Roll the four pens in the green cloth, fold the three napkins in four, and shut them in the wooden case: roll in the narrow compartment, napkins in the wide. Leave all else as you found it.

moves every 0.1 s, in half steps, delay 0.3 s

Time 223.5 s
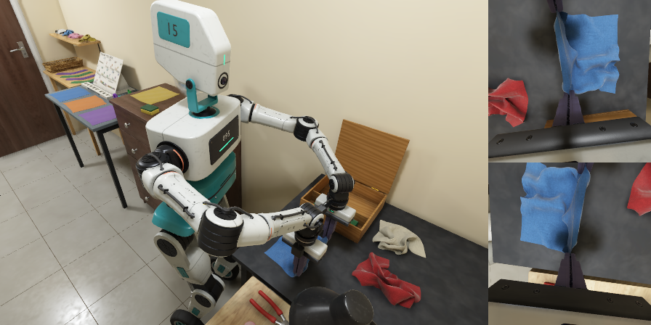C535 R545709383500600500574501432002e485612346 L577709419499600500426499568002e560630492

R529512473 L529512471
R518506484 L518504482
hold
L502500500
hold
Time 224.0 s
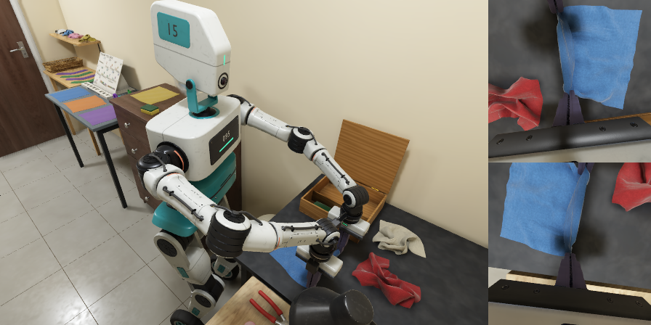C535 R554715375500600500574501432002e489617350 L586715410499600500426500568002e553633476

hold
hold
R502506498498504498500 L502506500498502498500
R502514496496506496500 L506514503495506493500
R502520496496506496500 L508518503493510491500
R502518496495508493510 L508516503491510491510
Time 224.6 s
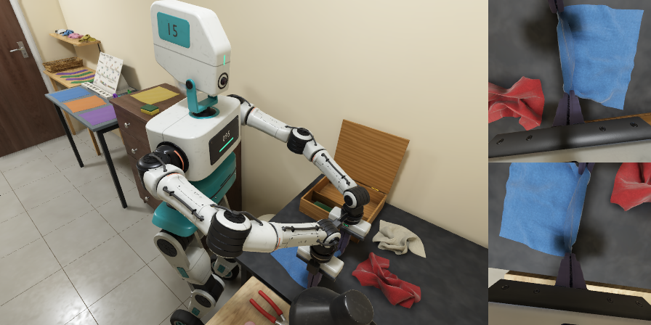C535 R554715375500600500574500432002e489618350 L587715410500600500426500568002e552634475

R503512494495508493505 L508510501491510491505
R503506494494508495508 L508504501493508491508
R503502492496506498500 L508500499495506493500
R505500494498504498500 L506500497494504495512
R505500494498504498504 L504500496494502495500
